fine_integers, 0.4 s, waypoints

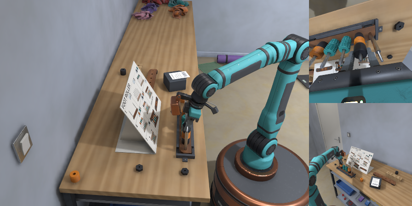R 422 418 979, 25 8 -97, -31 95 0, 38. Base. Camera 178 1403 1824, 31 -75 -58, -93 -38 0
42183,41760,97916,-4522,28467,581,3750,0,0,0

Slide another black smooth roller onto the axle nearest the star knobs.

42181,41817,97882,-4525,28479,569,5250,7,-13,0
